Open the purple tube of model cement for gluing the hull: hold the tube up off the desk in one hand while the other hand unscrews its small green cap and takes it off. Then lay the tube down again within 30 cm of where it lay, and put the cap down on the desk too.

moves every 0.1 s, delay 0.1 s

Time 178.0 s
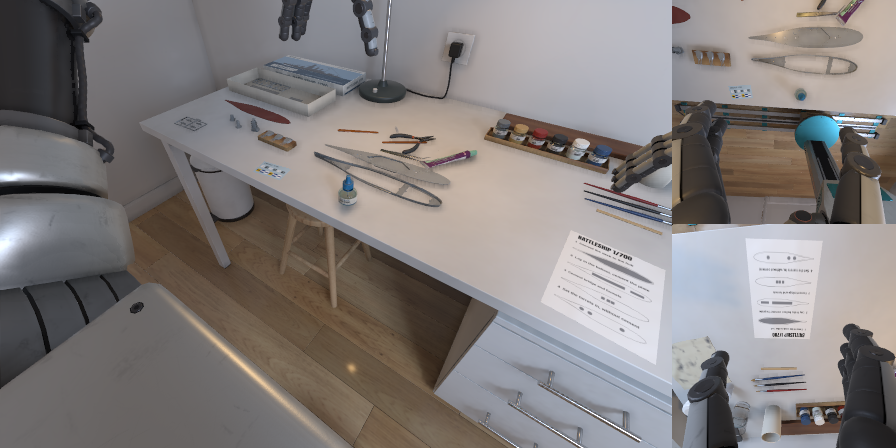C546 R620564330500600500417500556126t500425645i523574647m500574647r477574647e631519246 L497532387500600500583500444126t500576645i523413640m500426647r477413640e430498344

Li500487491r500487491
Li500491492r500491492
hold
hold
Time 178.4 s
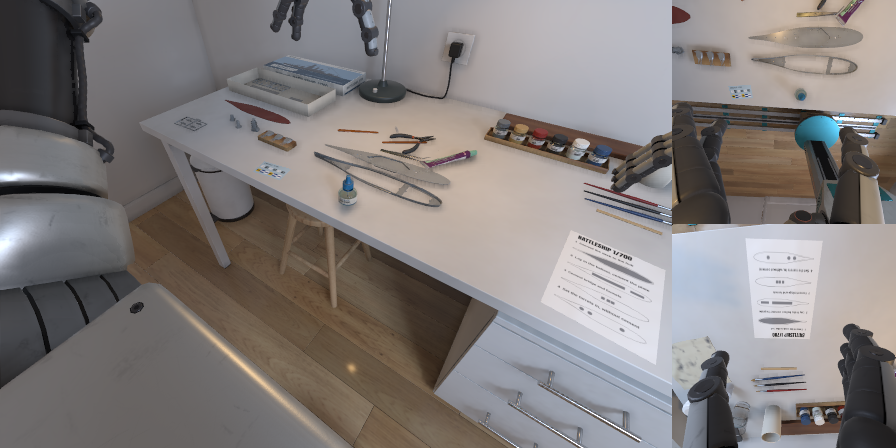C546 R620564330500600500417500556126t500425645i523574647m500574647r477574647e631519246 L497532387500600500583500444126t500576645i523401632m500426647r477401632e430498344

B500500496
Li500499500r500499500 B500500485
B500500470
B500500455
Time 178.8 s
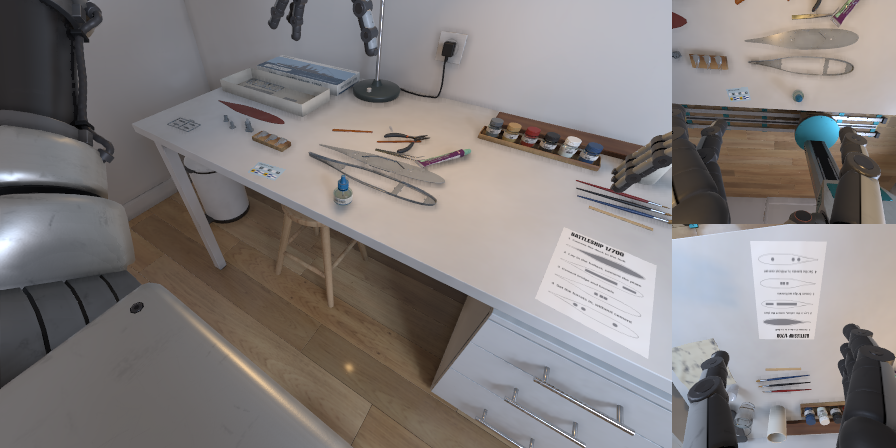C546 R620564330500600500417501556126t500425645i523574647m500574647r477574647e631519247 L497532387500600500583500444126t500576645i523397628m500426647r477397628e429498343

B500500444
B500500436
B500500430
B500500428
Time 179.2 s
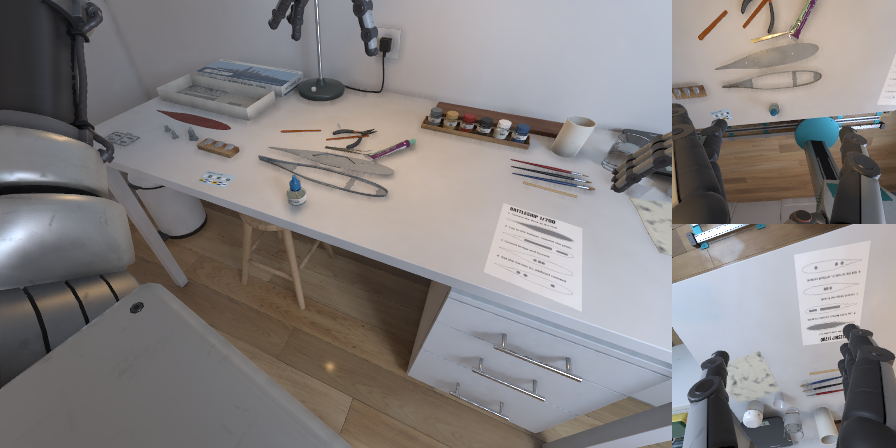C546 R620564330500600500417500556126t500425645i523574647m500574647r477574647e631519246 L497532387500600500583500444126t500576645i523398629m500426647r477398629e430498344

B500500430
B500500436
B500500444
B500500455
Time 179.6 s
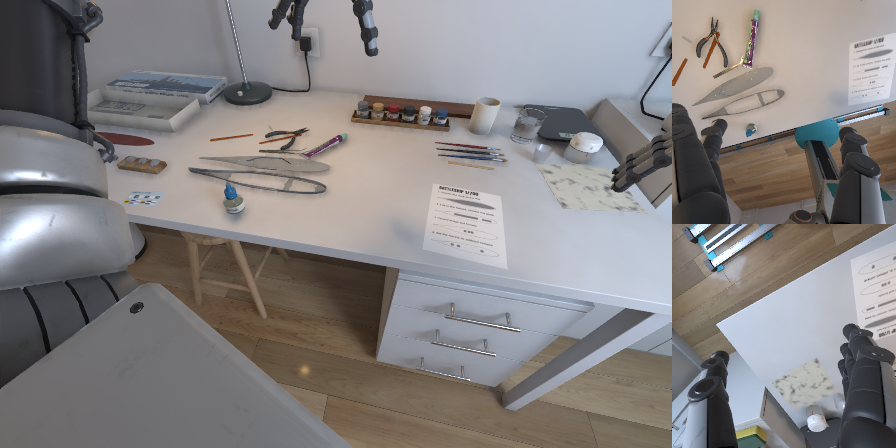C546 R620564330500600500417500556126t500425645i523574647m500574647r477574647e630519246 L497532387500600500583500444126t500576645i523398629m500426647r477398629e430498344

B500500468
B500500483
hold
hold
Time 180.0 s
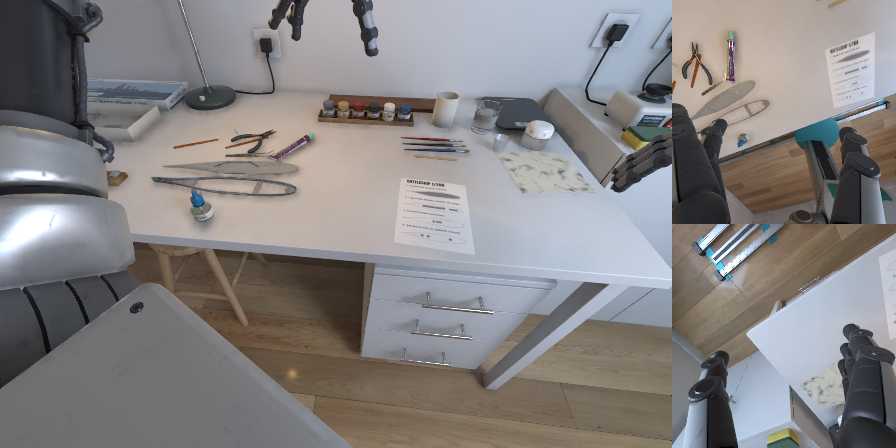C546 R620564330500600500417500556126t500425645i523574647m500574647r477574647e630519246 L497532387500600500583500444126t500576645i523398629m500426647r477398629e430498344

hold
hold
hold
L497504508t500495500m500506500
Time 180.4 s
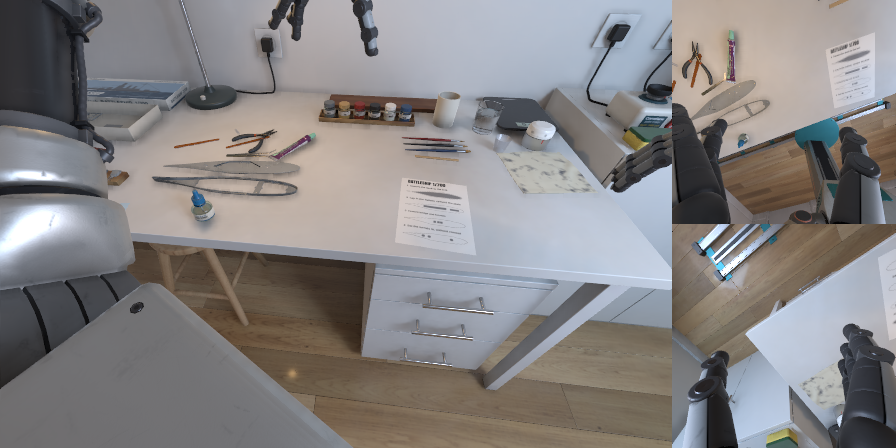C546 R620564330500600500417500556126t500425645i523574647m500574647r477574647e630519246 L497532387500600500583500444126t500576645i523398629m500426647r477398629e430498344

L493510517500501500500t500489500m500511500
L488517529500503500500t500488500m500512500
L485523539500503500500t500490499m500511499
L483527543500503500500t500492500m500511500
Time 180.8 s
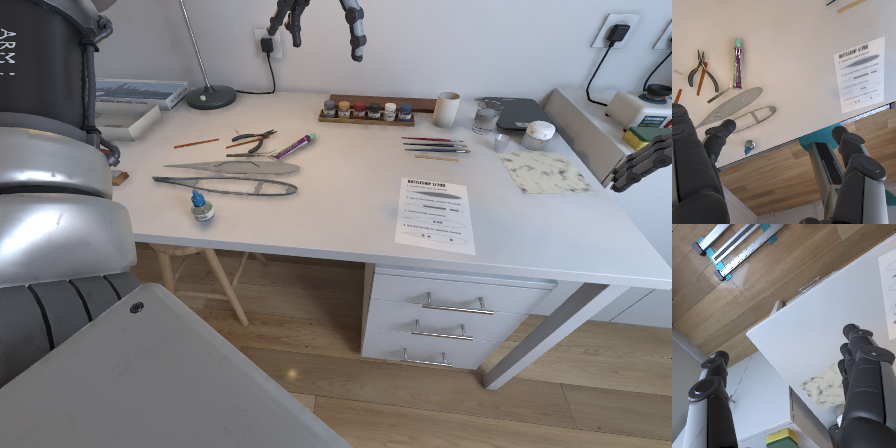C546 R620564330500600500417500556126t500425645i523574647m500574647r477574647e631519246 L493537397500600500581500442110t500565645i523398629m500438647r477398629e430501346

L483529543501504500500t500494500m500511500
L484530543501504500500t500494500m500512500
L485532541501503500500t500493500m500512500
L485535539501503500500t500493499m500512500
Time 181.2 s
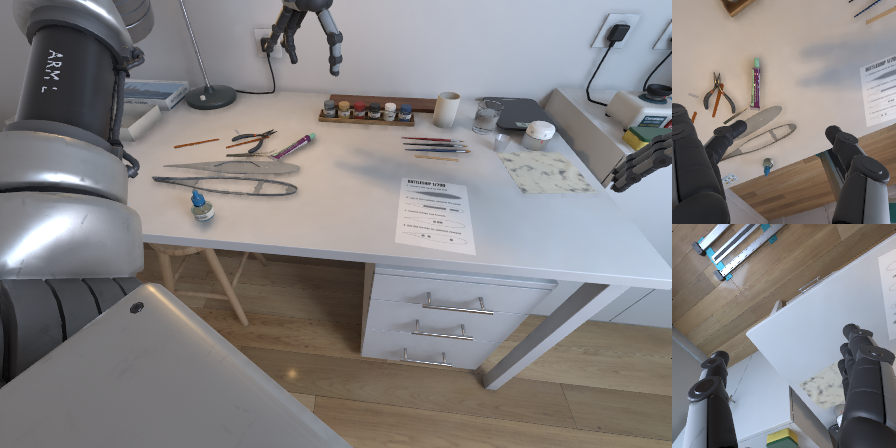C546 R620564330500600500417500556126t500425645i523574647m500574647r477574647e631519246 L485552418500600499578499437087t500557646i523398629m500453647r477398629e435512354

L485538537501504500500t500492499m500512500
L487541534501504500500t500491500m500512500
L489543530501503501500t500491500m500512500e512532512
L492544523501502501500t500491500m500512500
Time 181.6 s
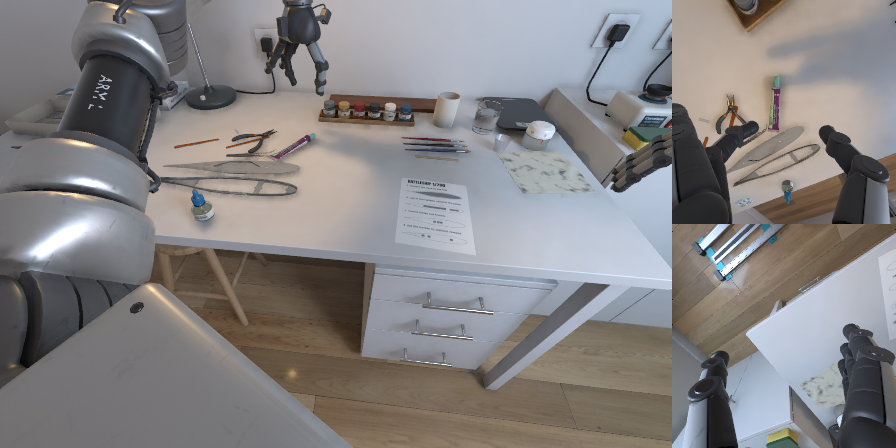C546 R620564330500600500417500556126t500425645i523574647m500574647r477574647e631519246 L478569432500600499574500433065t500549645i523398629m500466647r477398629e441524359

L495543515501502500500t500491500m500505500
L498532508t500491500m500505500
L499519503t500489500m500503500
L500508500t500488500
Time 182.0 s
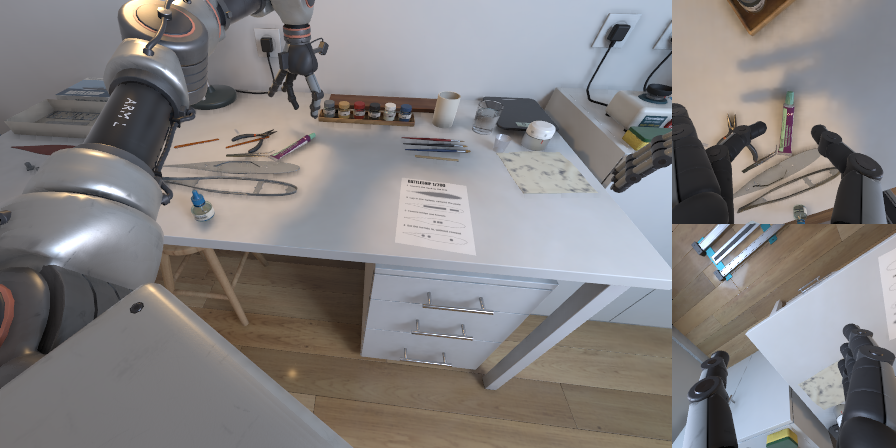C546 R620564330500600500417500556126t500425645i523574647m500574647r477574647e631519246 L477583436500600500573500432050t500540645i523398629m500473647r477398629e442532361

Lt500488500
Lt500497499m500506498
Lt500491498i500503502m500516495r500503502
L500501499t500496500i500500499m500499500r500500499
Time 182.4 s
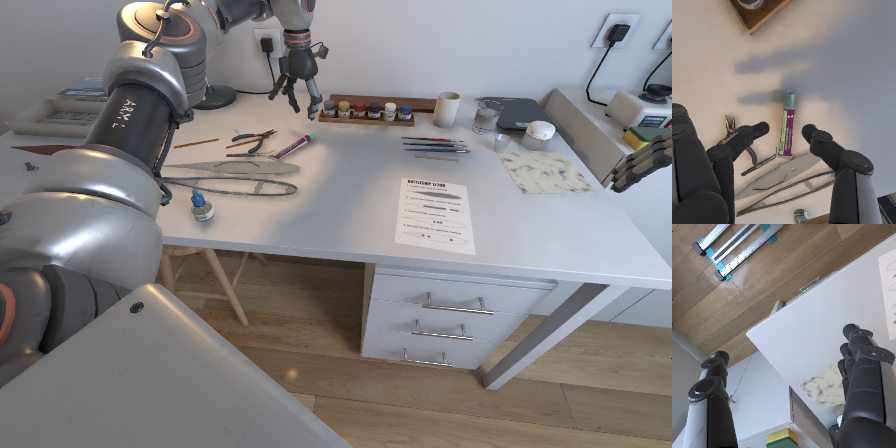C546 R620564330500600500417500556126t500425645i523574647m500574647r477574647e631519246 L477584436500600500573500432036t500530645i523398629m500477646r477398629e441532362

L500506495t500493499i500501500m500504499r500501500
L499512491t500499501i500497498m500491503r500497498
L499523492499499500500i500498499r500498499
L500532496
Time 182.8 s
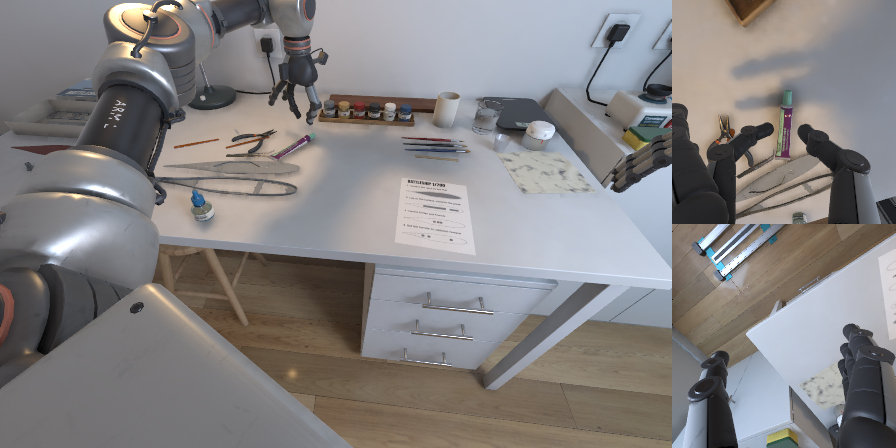C546 R620564330500600500417500556126t500425645i523574647m500574647r477574647e631519246 L477588434500600500573500432029t500525645i523398629m500479646r477398629e437532361

L500531499500499500500t500501500
L500523499m500499500
L500514499
L500507500
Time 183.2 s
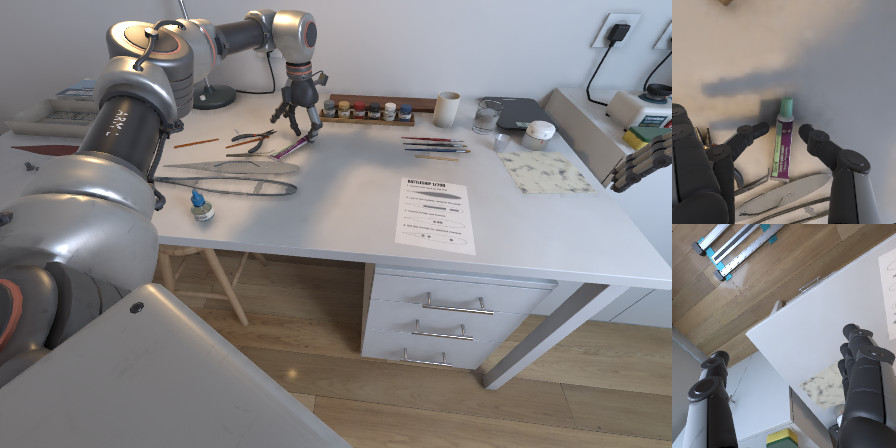C546 R620564330500600500417500556126t500425645i523574647m500574647r477574647e631519246 L477600433500600500574500433034t500526645i523397629m500475647r477397629e434537362

hold
L500501500
hold
hold
L500502500t500497500m500503500
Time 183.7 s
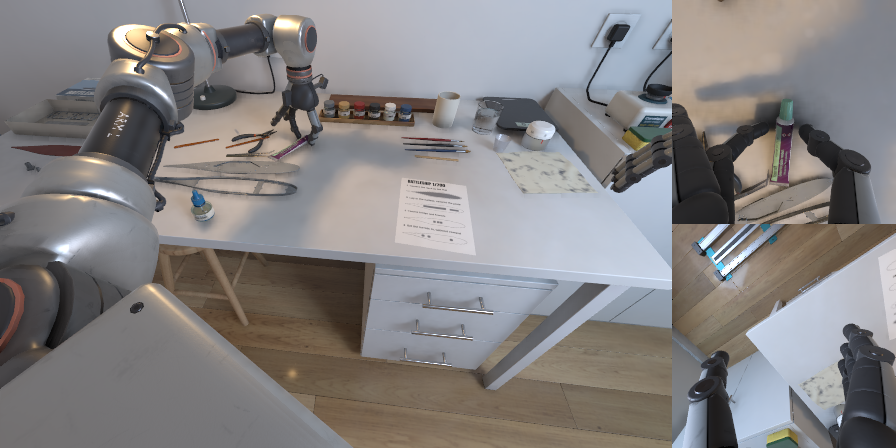C546 R620564330500600500417500556126t500425645i523574647m500574647r477574647e631519246 L477601433500600500574500433034t500527645i523397629m500475647r477397629e434538362

L500503500t500495500m500505500
Lm500505500
Lt500495500m500505500
Lt500495500m500505500
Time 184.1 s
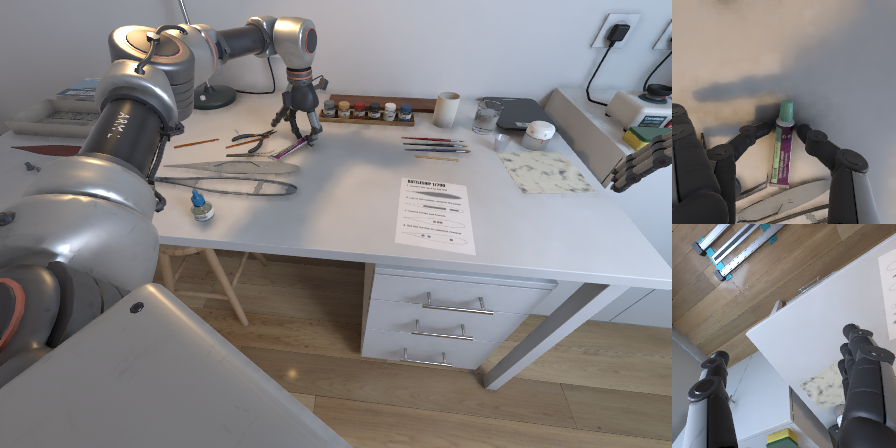C546 R620564330500600500417500556126t500425645i523574647m500574647r477574647e631519246 L477602433500600500574500433026t500523645i523397629m500479647r477397629e434539362

Lt500495500m500505500
Lt500495500m500505500
Lt500499500m500501500
Lt500497499i500501501m500507497r500501501
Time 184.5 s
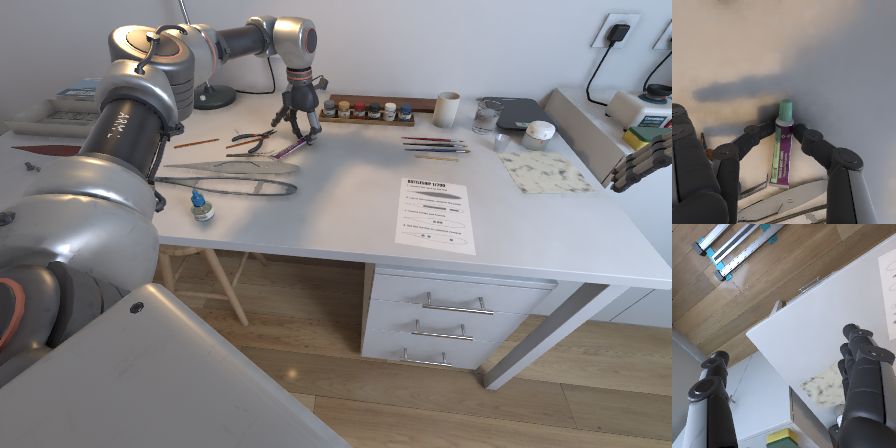C546 R620564330500600500417500556126t500425645i523574647m500574647r477574647e631519246 L477602433500600500574500433019t500519645i523397629m500483647r477397629e434539362

Lt500493497i500504503m500514494r500504503
R499500500t500502500i500498500m500498500r500498500 Lt500490496i500507506m500517493r500507506
R496498502501500501500t500508500i500492500m500492500r500492500 L500494500i500507505r500507505
R491496505502500503500t500512500i500488500m500488500r500488500 L500485499t500489496i500506505r500506505
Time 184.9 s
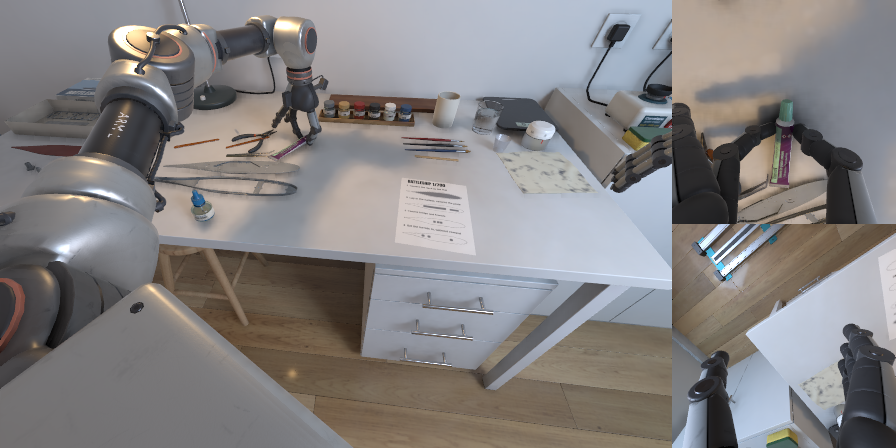C546 R620564330500600500417500556126t500425645i523573647m500573647r477573647e631519246 L477602433500600500574500433016t500518645i523401632m500484646r477401632e434539362

R485493508504499506500t500511500i500489500m500489500r500489500 L503472497i500506505r500506505
R480491510505499508500t500509499i500490499m500490499r500490499 L508461495499499499500i500507504r500507504
R477490511506499508500t500507499i500489499m500489499r500489499 L519456488496499496500
R477489512506499508500t500506500i500489500m500489500r500489500 L530458480494499492500
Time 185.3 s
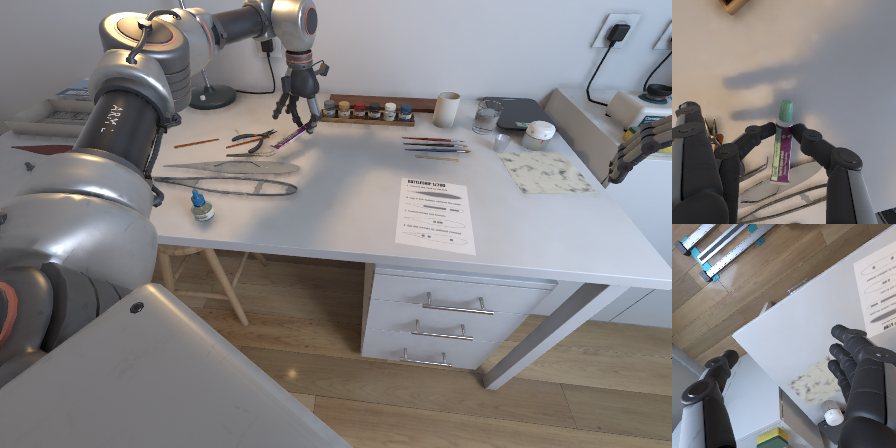C546 R614562333492600505417491555105t500437645i523560647m500560647r477560647e630520247 L478590432501600500575499433016t500518645i523408638m500485646r477408638e435534361

R477490512506499509500t500506500i500488500m500488500r500488500e498499502 L537465475493498490500e506486497
R476491512507499509500t500507500i500487500m500487500r500487500 L542472471492497489500
R476490511507499508500t500508500i500488500m500488500r500488500 L545478469491497489500
R477491512506499508500t500509500i500488500m500488500r500488500 L547482469491498489500
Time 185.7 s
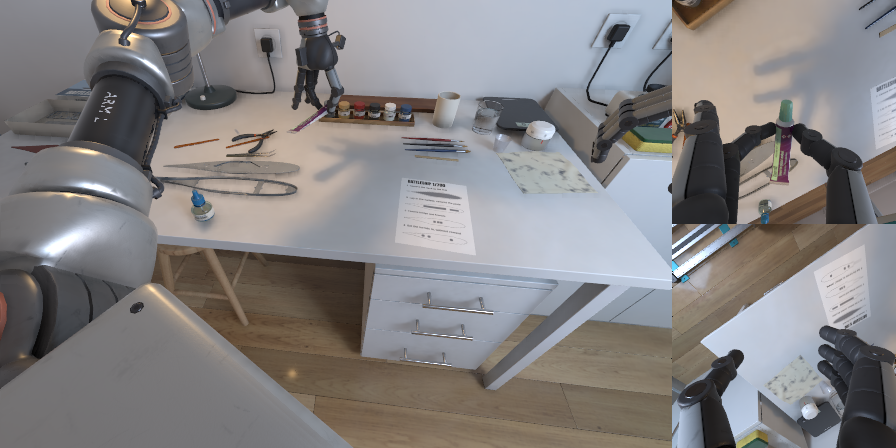C546 R603557339480597514419475552084t500443645i523546647m500546647r477546647e629520248 L494574421515598490575483436016t500518645i523416643m500485646r477416643e437528360

R476492513506500509500t500510500i500488500m500488500r500488500 L548486468491498489500
R476492513506500509500t500510500i500489500m500489500r500489500 L548489468491498489500
R476492512507499509500t500511500i500495500m500495500r500495500e499502503 L548491467491498489500e507503501
R476492512507499509500t500510500i500496500m500496500r500496500 L549493467491498489500e508504501
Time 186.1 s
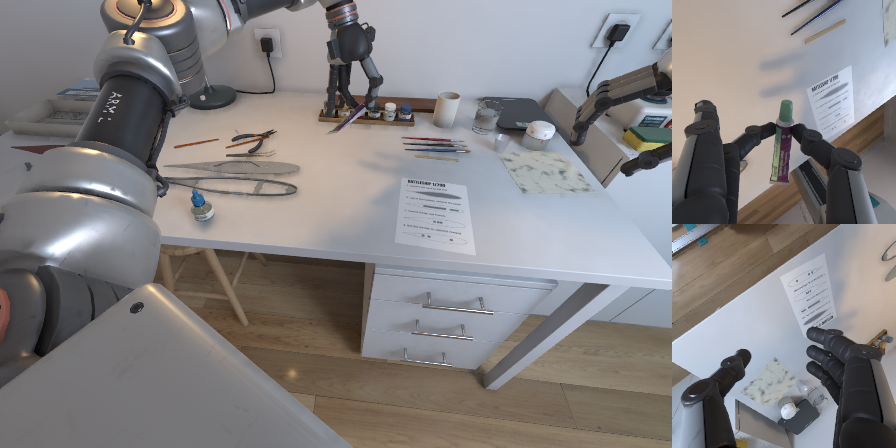C546 R591552345466591523423459548059t500454645i523531647m500531647r477531647e628521250 L518567406532592478572461443016t500518645i523416643m500485646r477416643e442529361

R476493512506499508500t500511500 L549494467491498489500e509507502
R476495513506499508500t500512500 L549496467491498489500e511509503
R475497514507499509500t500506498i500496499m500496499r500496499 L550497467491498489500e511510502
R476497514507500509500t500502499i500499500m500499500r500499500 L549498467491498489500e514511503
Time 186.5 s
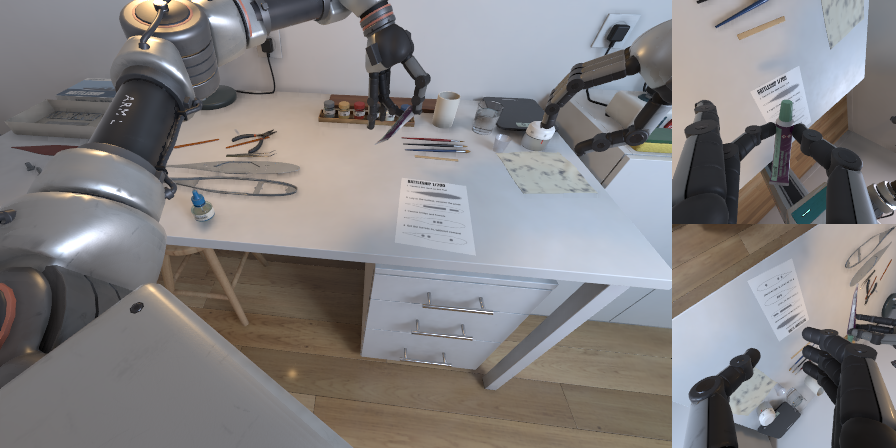C546 R581550350456585530427447544046t500464645i523529647m500529647r477529647e627523252 L537564393545584469567445450016t500518645i523416643m500485646r477416643e445531361

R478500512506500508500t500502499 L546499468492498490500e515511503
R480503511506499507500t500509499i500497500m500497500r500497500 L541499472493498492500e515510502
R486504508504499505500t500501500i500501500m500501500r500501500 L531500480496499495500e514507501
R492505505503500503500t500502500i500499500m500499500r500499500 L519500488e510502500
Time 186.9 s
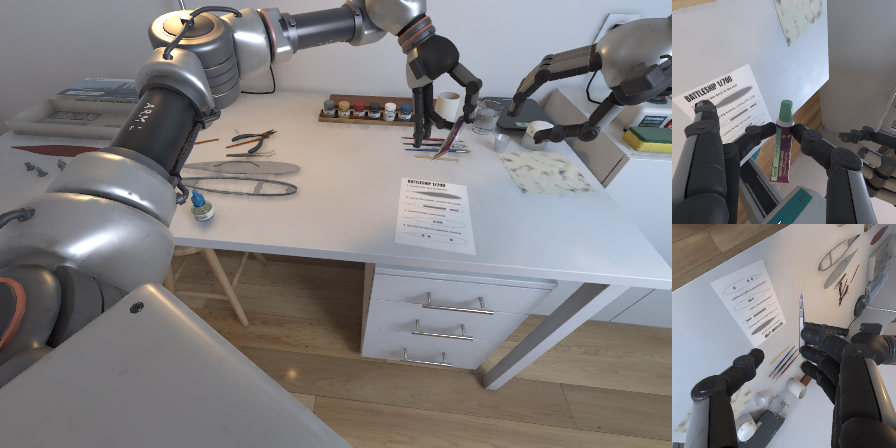C546 R571550355446576537434435538041t500469644i523527646m500527646r477527646e627527255 L558563379557573461560431459010t500516644i523416643m500489645r477416643e452534362

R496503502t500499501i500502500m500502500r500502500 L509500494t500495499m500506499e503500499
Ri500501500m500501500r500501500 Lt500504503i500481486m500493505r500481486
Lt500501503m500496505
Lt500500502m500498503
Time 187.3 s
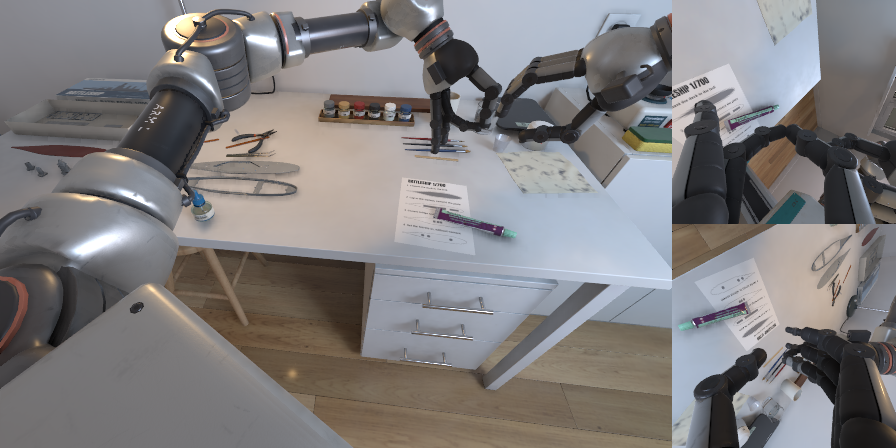C546 R568551357444573538436432536039t500470645i523528646m500528646r477528646e627529255 L563563376558571461559430460000t500511643i523414642m500496643r477414642e455535362

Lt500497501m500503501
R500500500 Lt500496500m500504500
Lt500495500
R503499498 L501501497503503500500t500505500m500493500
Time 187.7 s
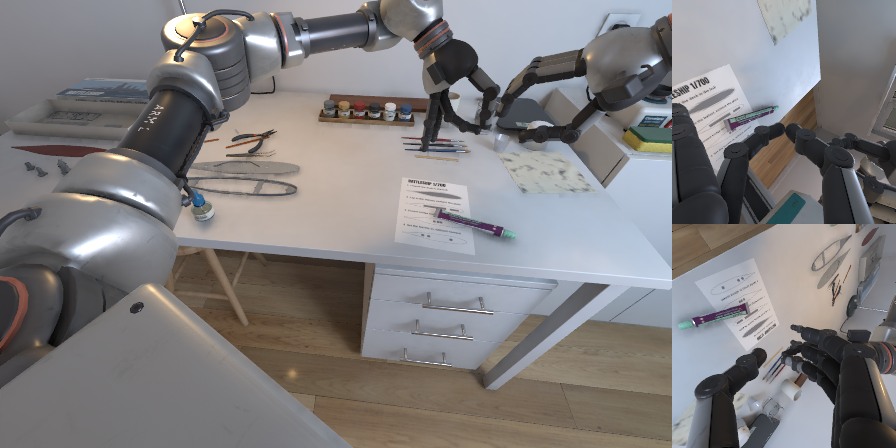C546 R568551357444573538436432536039t500470645i523528646m500528646r477528646e627529255 L563563376558571461559430460000t500510645i523398630m500494647r477398630e455535362

R510496493 L504502492509508500500t500511500m500487500
R520493486 L509504485518516501500t500517500m500482500
R531489478 L513508476527527503500
R539486472e518497472 L516511470532535505500m500491500
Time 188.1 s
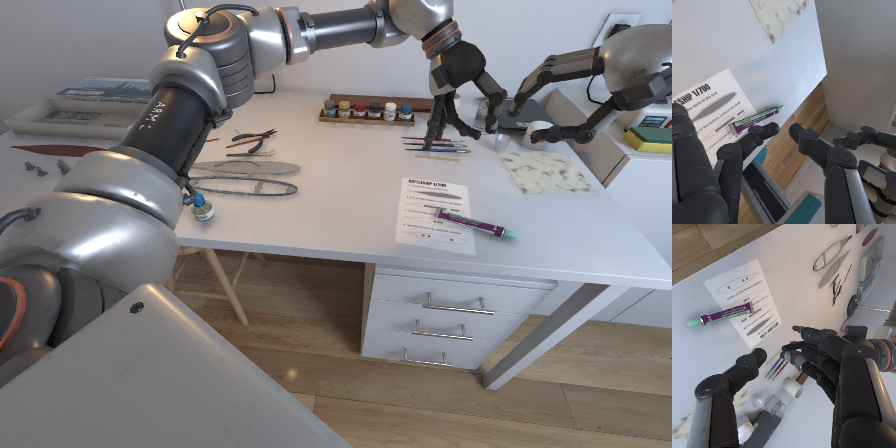C546 R573549354444573539436432536039t500470645i523528646m500528646r477528646e630529252 L565564373553577464553437443016t500517645i523398629m500484647r477398629e458532361

R542485471e517496470 L517513468532539507500
R541484471e515498471 L516514469529542509500
R540485471e513499473 L516517471525544511500
R540486472e511499475 L515520473522543513500
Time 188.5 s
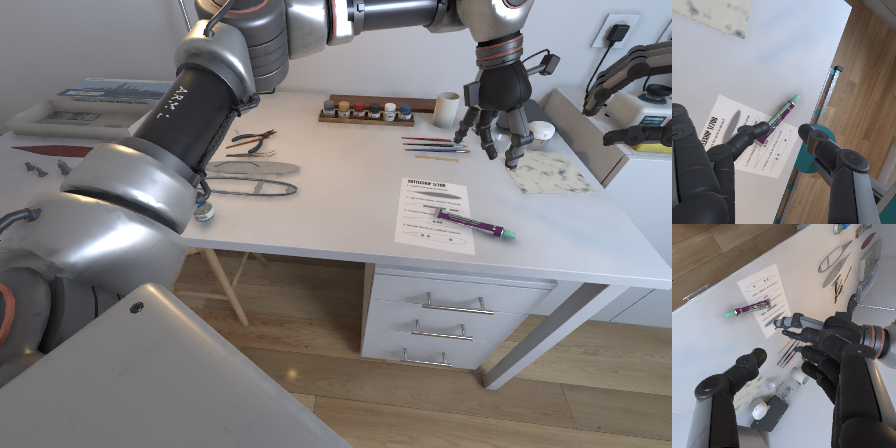C546 R590543342444573539436432536039t500470645i523528646m500528646r477528646e638528239 L571570360527594481509478403033t500526645i523398629m500475647r477398629e474524357

R538487474e509499478 L513521477518541514500
R531488479e506498483 L509520482512532512500
R520492486 L505519490506516507500
R510496493 L501514496
